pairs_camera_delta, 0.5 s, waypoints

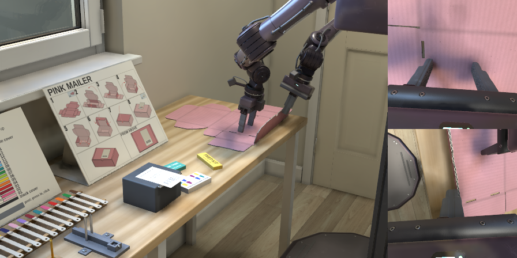R 337 -68 1997, -38 87 32, -79 -48 37, 0. L 188 -13 1971, -16 88 44, 51 -31 81, 70. Base. Camera 713, 1 -93 -36

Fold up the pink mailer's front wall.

R: position x=-38 y=+9 z=+31 rotation rx=-8.5 ry=+2.5 rz=-15.1 grip=+1 | L: position x=+1 y=+8 z=+1 rotation rx=-0.3 ry=+0.6 rz=-0.2 | base forward=+0 left=+0 turn_left=+0.0
